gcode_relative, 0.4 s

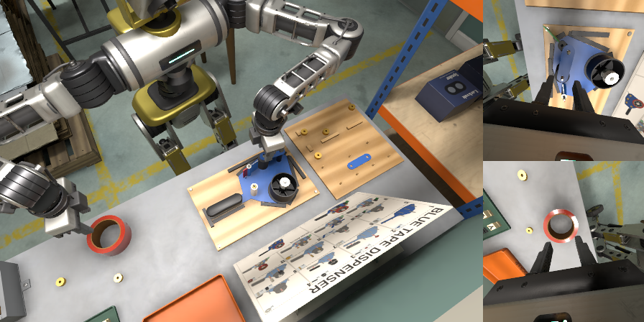R 264 -406 1005, 0 0 -100, -96 29 0, 44. L 368 66 959, -1 -2 -100, 94 -33 0, 37. Base. Camera 653 -209 1659, -38 26 -89, 61 79 -3

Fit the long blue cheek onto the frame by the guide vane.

T2 G91 G1 X51.9 Y73.9 Z19.0 A0.3 B0.1 C2.5 S37.0
